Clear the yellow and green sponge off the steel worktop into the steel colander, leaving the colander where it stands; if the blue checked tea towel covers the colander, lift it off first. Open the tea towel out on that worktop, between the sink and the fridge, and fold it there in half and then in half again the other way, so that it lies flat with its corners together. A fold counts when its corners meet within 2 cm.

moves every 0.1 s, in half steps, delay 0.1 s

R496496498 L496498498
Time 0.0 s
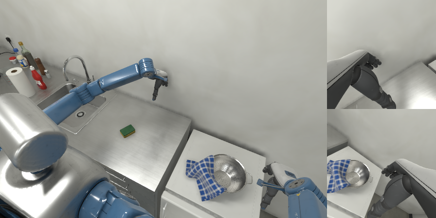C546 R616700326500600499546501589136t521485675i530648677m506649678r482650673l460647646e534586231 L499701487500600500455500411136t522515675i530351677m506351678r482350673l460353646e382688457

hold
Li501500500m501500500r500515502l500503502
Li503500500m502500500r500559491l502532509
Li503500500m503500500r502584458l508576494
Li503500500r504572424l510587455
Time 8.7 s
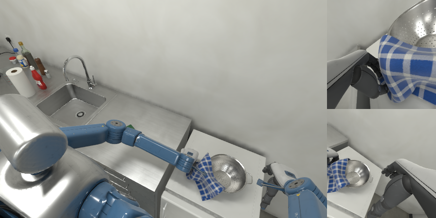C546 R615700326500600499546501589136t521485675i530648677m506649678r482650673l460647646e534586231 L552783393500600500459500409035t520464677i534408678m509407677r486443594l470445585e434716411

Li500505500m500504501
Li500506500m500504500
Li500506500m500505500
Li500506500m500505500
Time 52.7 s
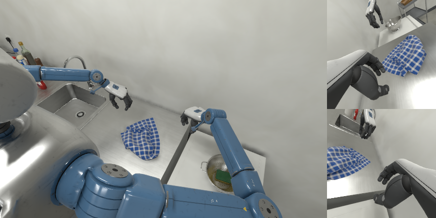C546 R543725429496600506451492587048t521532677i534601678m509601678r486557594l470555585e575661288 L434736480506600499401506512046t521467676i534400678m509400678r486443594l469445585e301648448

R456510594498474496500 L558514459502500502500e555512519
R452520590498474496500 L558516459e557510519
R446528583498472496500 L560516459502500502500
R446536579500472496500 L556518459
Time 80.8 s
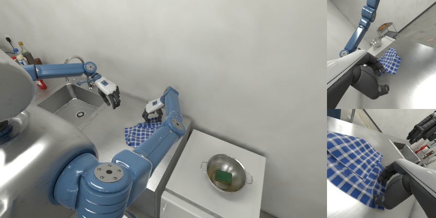C546 R488770477500600500400500491049t522531676i534601678m509602677r486557594l470556585e512676381 L415730481515598491417517552043t521466677i534401678m509401678r486443594l470444584e297649446

Rt499499500i500496500m500496500
Ri500496500
Ri500495500m500496500
Ri500495500m500496500
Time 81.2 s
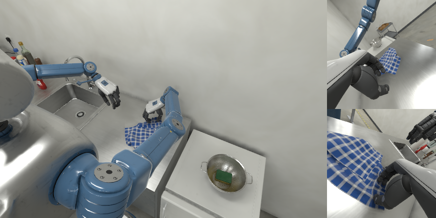C546 R488770477500600500400500491045t522530676i534597678m509596677r486557594l470556585e512676381 L415730481515598491417517552043t521466677i534401678m509401678r486443594l470444584e297649446

Ri500495500m500496501
Ri499494500m500496501
Ri499494499m500496500
Ri499493499m500495500
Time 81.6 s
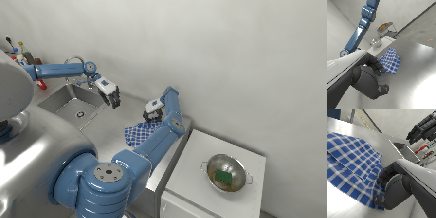C546 R488770477500600500400500491042t522529676i534594678m509592678r486557594l470556585e512676381 L415730481515598491417517552043t521466677i534401678m509401678r486443594l470444584e297649446

Ri500494500m500495500
Rm500496500
Ri500496500m500496500
Ri500495500m500496500
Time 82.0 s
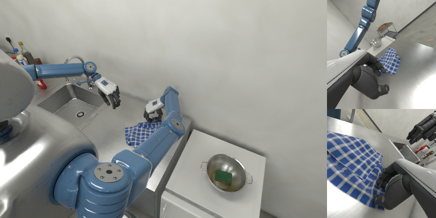C546 R488770477500600500400500491035t522530676i534587678m509586678r486557594l470556585e512676381 L415730481515598491417517552043t521466677i534401678m509401678r486443594l470444584e297649446

Ri500494500m500496501
Rm500496500
Ri500493499m500495500
Ri500492499m500495500
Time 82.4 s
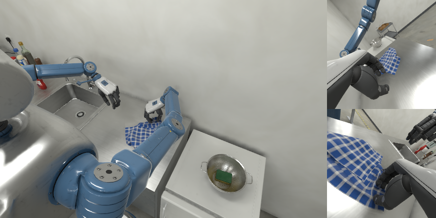C546 R488770477499600500400499491032t522529676i534584679m509581678r486557594l470556585e511676381 L415730481515598491417517552043t521466677i534401678m509401678r486443594l470444584e297649446

Rm500495500
Ri500495500m500495500
Ri500494500m500495500
Rm500495500
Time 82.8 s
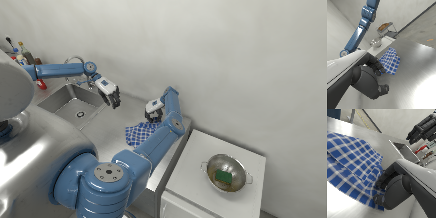C546 R488770477499600500400499491024t522530676i534577679m509574678r486557594l470556585e512676381 L415730481515598491417517552043t521466677i534401678m509401678r486443594l470444584e297649446

Ri499493499m500496500
Rt500515498i498494497m500496497r500500498l500500499
Rt501528495i496488495m499491495r500500496l500500496
Rt503539490i496486493m498487492
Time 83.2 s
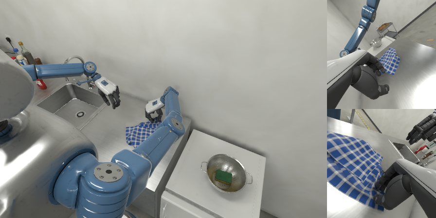C546 R488770477500600500400500491016t521532676i533570678m509569677r486557594l470556585e512676381 L415730481515598491417517552043t521466677i534401678m509401678r486443594l470444584e297649446

Ri497488495m498489494r500500496l501501496
Rt503527491i497487495m499489494r500500496l501501496
R498510492m502489495r500500496
Rt503527491r500501496l500501497
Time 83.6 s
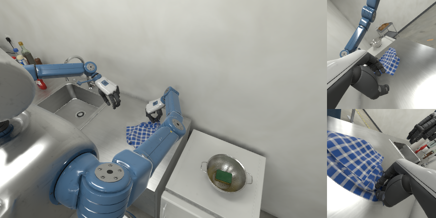C546 R489771477500600500400500491000t521546674i533566676m505565675r486557588l470557580e512676381 L416730481515598491417517552043t521466677i534401678m509401678r486443594l470444584e297649446

Rt503529490r499501496l500501497 L502498498
Rr499501496l500501497
Rr499501496l500501497
R500508490t503529490i495490495r500501497l500501497
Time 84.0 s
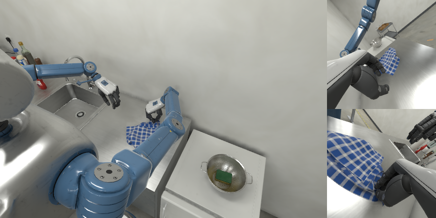C546 R489771477500600500400500491000t521546675i534564676m508565676r486558583l470558575e512676381 L415730481515598491417517552043t521466677i534401678m509401678r486443594l470444584e297649446

R498496492r500502498
R498480492r500502498e502488506
R500460494t503529490i496488495e514484503
R504446494r499502499
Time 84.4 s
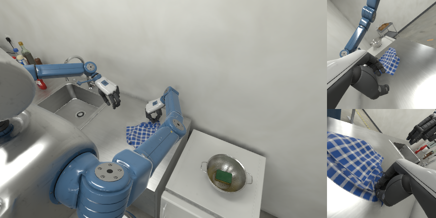C546 R488769477500600500400500491000t521548675i533566676m508565676r486560580l469559573e516675379 L415731481515598490417517552043t521466677i534401678m509401678r486443594l470444584e297649446

R502444492
R502446490500502502500t503529490
R503436488500510506500 L500498496
R505424482498518508500
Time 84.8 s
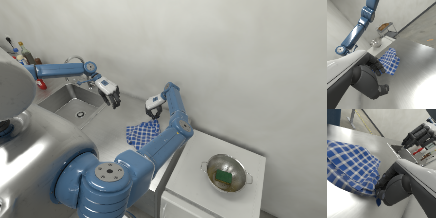C546 R489759476500600500400500492000t521548675i533565676m508566676r485561580l469559572e521674376 L415730481515598491417517552043t521466677i534401678m509401678r486443594l470444584e297649446

R507416478498522510500e552492465
R507414478500522510500e550490466
R507428482500518508500e535492474
R503450486498512508500e517496487
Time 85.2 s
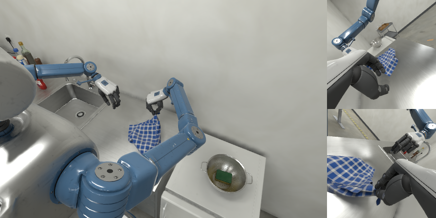C546 R490740473494600501400494508000t521548675i533565676m508566677r485561580l469559572e537673365 L415730481515598490417517552043t521466677i534401678m509401678r486443594l470444584e296649446

R502474492498506506500
R502490496
hold
R500498496500500500500
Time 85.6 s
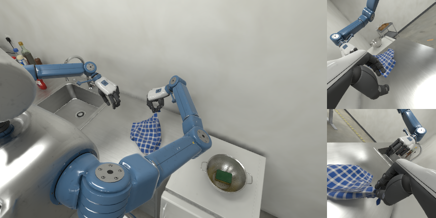C546 R490735472491600501401491512000t521548675i533565676m508566677r485561580l469559572e538673364 L415730481515598490417517552043t521466677i534401678m509401678r486443594l470444584e296649446

hold
hold
hold
hold
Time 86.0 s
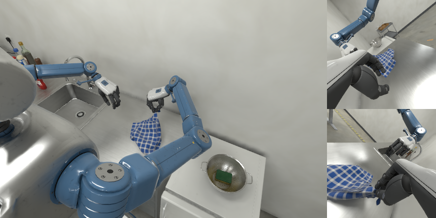C546 R490735471491600501401491512000t521548675i533565676m508566677r485561580l469559572e539673363 L415730481515598491417517552043t521466677i534401678m509401678r486443594l470444584e296649446

hold
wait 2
R502480494502504502500 L500494496496494500500t500503500i500496500m500496500
R503458488502508504500 L498492496492490500500t500507500i500493500m500493500
R507432482502512508500 L496488496488484499500t500508500i500492500m500492500
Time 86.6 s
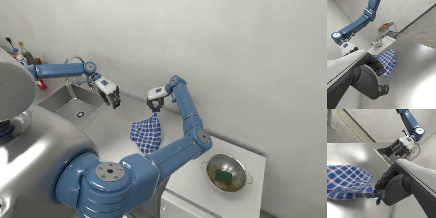C546 R490733471491600502401491514000t521548675i533565676m508566677r485561580l469559572e539673363 L415730481515598489415518550047t521467677i534399678m509399678r486443594l470444584e296649445

R507416478504514510500 L494484494484480499500i500495500
R507404476505516512500e535486468 L492482494482476501500
R507398476505518514500e537482468 L494482494480476501500
R509394476505518514500 L494482496480476499500
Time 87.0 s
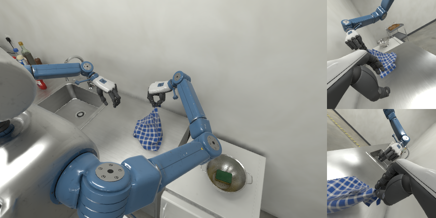C546 R490715467485599506404484524000t521548675i533565676m508566677r485561580l469559572e547672355 L414727480517596479409524533060t521474677i534393678m509393678r486443594l470444584e293649444

R509394476505518514500 L492484496480474499500e486494493
R509394476505518514500 L492482496480474499500
R509394474505518514500 L494482494480474499500
R507396474505518514500 L492484494480474501500
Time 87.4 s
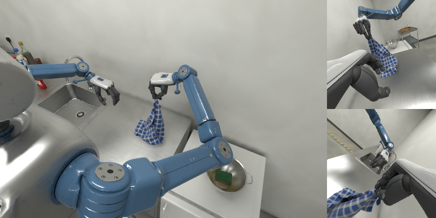C546 R492690463476596514411473538000t521548675i533565676m509566677r485561580l469559572e557667344 L413723479524591467404528509060t521474677i534393678m509393678r486443594l470444584e287647440

R507396474505518514500e527478473 L492484494480474499500
R507394476505520516500e525474477 L492482494480476499500
R507394476505520514500e521476479 L490484494480476499500
R505396476505518514500e519474483 L492482494480474499500
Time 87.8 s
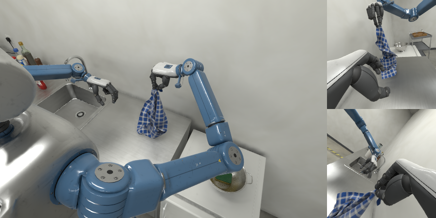C546 R493670459470593520420464548000t521548675i533565676m509566677r485561580l469559572e562663339 L411720478530586459405528489060t521474677i534393678m509393678r486443594l470444584e283646438

R505396478505518514500 L492484492480474501500
R503392480507518514500 L492484492480476501500
R501394482509518512500 L492484492480476499500
R501396482510518510500 L492484492480474499500
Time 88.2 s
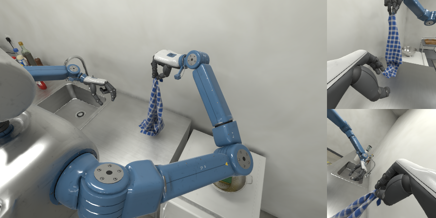C546 R493645456466589530432455558000t521548675i533565676m509566677r485561580l469559572e568656333 L409716477539579452409524465060t521474677i534393678m509393678r486443594l470444584e276643433

R499394484510518510500 L492482494480474499500
R497392484510518510500 L492482492480474499500
R497394486510518508500e512460499 L492484492480474499500
R499394486510518508500e512458499 L492484492480476499500
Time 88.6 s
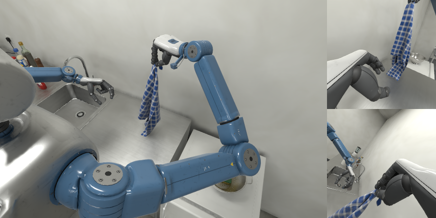C546 R493625454465585539442447562000t521548675i533565676m509566677r485561580l469559572e570650331 L408713476548572450417519447060t521474677i534393678m509393678r486443594l470444584e272641430

R497394486510518510500e510462502 L492484492480476501500
R497396486512518509500 L492484492480474501500
R497396486512518509500 L492482490480474499500
R497402486510518508500 L492484490482478499500
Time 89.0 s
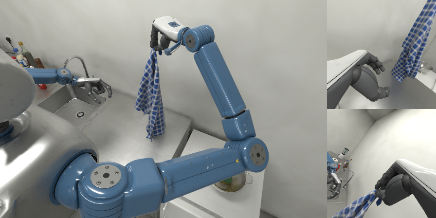C546 R492602453466580550454439565000t521548675i533565676m509566677r485561580l469559572e573641331 L407709475558564449429509430060t521474677i534393678m509393678r486443594l470444584e267637425

R497412488508516508500 L492486492484480501500
R498434490508512506500 L496488494486484501500
R500456492506508504500 L498492496492490500500
R502478496 L502496494496496500500
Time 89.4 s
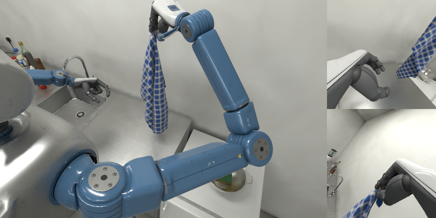C546 R491586452468575558464434566000t521548675i533565676m509566677r485561580l469559572e574633333 L405707474565558451439501421060t521474677i534393678m509393678r486443594l470444584e263634422

L502496496
hold
hold
hold
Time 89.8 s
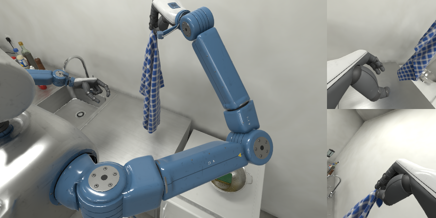C546 R492584453469575559465433566000t521548675i533565676m509566677r485561580l469559572e573632334 L406706474565557451440500420060t521474677i534393678m509393678r486443594l470444584e263634421

L500498496
R500498492
L500498496
hold
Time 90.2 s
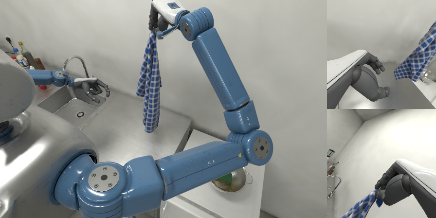C546 R491584452469574559465433566000t521548675i533565676m509566677r485561580l469559572e574632333 L405707474565557451440500420060t521474677i534393678m509393678r486443594l470444584e263634421

hold
hold
hold
hold
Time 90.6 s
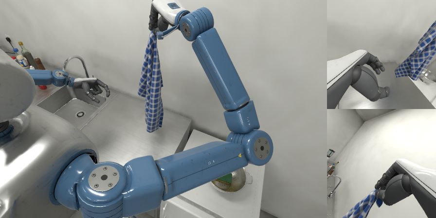C546 R492584452469574559465433566000t521548675i533565676m509566677r485561580l469559572e574632333 L405707474565557451440500420060t521474677i534393678m509393678r486443594l470444584e263634421

hold
hold
hold
hold
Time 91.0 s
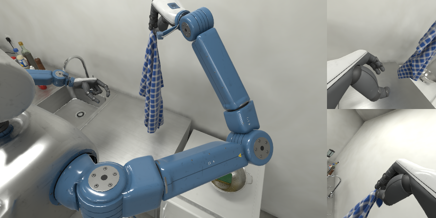C546 R491584452469574559465433566000t521548675i533565676m509566677r485561580l469559572e574632333 L405707474565557451440500420060t521474677i534393678m509393678r486443594l470444584e263634421

hold
hold
hold
hold
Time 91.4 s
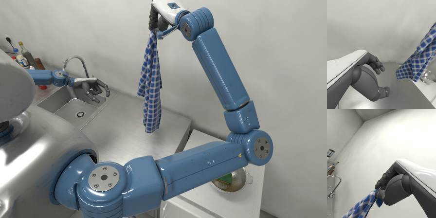C546 R491584452469574559465433566000t521548675i533565676m509566677r485561580l469559572e574632333 L405707474565557451440500420060t521474677i534393678m509393678r486443594l470444584e263634421

hold
hold
hold
hold
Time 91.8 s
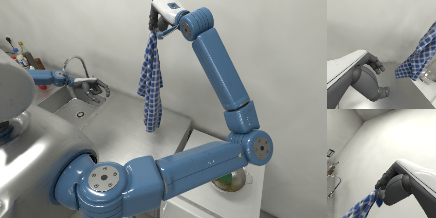C546 R491584452469574559465433566000t521548675i533565676m509566677r485561580l469559572e574632333 L405707474565557451440500420060t521474677i534393678m509393678r486443594l470444584e263634421

hold
hold
hold
hold
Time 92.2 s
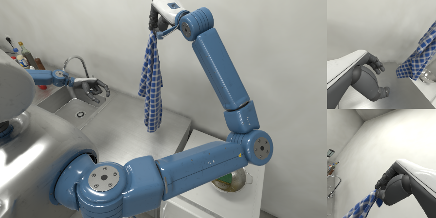C546 R491584452469574559465433566000t521548675i533565676m509566677r485561580l469559572e574632333 L405707474565557451440500420060t521474677i534393678m509393678r486443594l470444584e263634421

hold
hold
hold
hold
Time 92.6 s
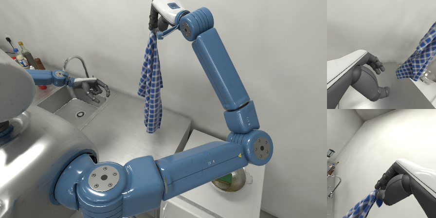C546 R491584452469574559465433566000t521548675i533565676m509566677r485561580l469559572e574632333 L405707474565557451440500420060t521474677i534393678m509393678r486443594l470444584e263634421

hold
hold
hold
hold
